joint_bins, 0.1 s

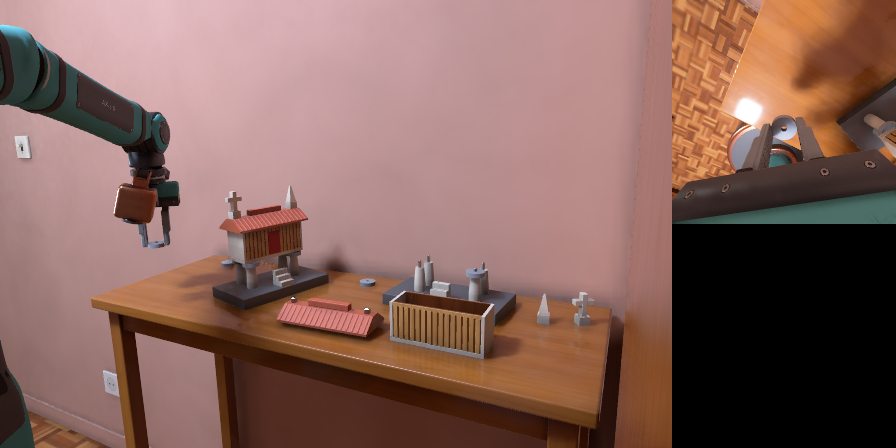R joints -81 -8 112 0 75 162, 144 506 117, 0 1 -100, 99 15 0, 33. Camera 448 -567 349, 7 98 -20, 100 -8 -4

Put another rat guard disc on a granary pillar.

132 123 132 128 130 125 65
